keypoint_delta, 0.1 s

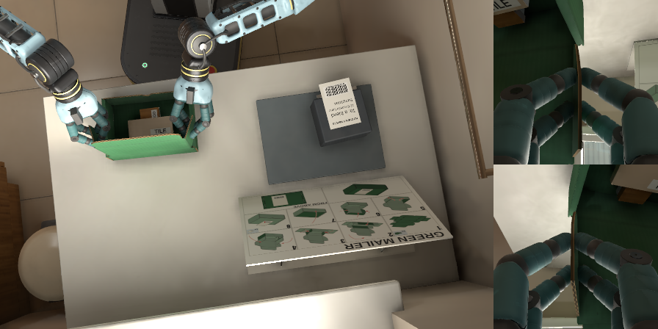R -339 1175 203, 17 84 -51, 95 0 32, 0, tips 19 -8 130, 19 5 129, -19 7 130, -19 -6 131. L -125 1191 222, -11 68 -73, 99 0 -16, 0, tips 19 8 130, 19 -5 130, -19 -7 130, -19 6 130. Base. Camera 2134, 0 99 12, 100 0 0

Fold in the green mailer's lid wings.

R519506515478493487479493480t500516492i500478486m500474484r500527482 L475507510537490493528490485t500483491i500523485m500525484r500475485 B500500500
